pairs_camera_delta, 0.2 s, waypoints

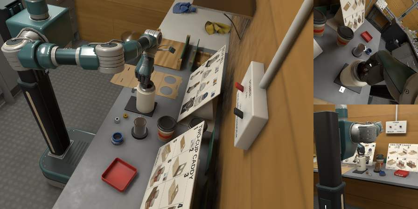R -50 -98 1121, -9 69 72, -28 67 -68, 13, tips 15 27 124, 16 65 125, 6 44 66, -10 40 59, -21 40 54. Base. Camera 912, 8 -69 -72

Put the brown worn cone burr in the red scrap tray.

position x=+2 y=-10 z=-10 grip=-13 thumb thumb_x=+2 thumb_y=+17 thumb_z=-5 index index_x=+2 index_y=-16 index_z=-5 middle middle_x=+0 middle_y=+0 middle_z=-2 ring ring_x=+0 ring_y=+1 ring_z=-2 little little_x=+0 little_y=+0 little_z=-1 | base forward=+0 left=+0 turn_left=+0.0
